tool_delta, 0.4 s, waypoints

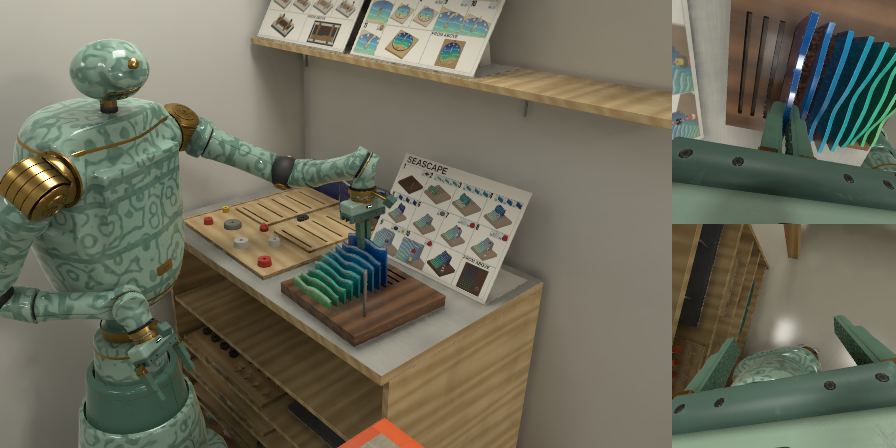R -371 933 1162, 46 87 -18, -36 0 -93, 110. L 74 705 1429, 4 100 -4, -79 1 -61, 6. Base. Camera 1707, 0 41 91, 100 -1 0

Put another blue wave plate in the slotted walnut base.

R500500500 L499500510500498500495 B500500500
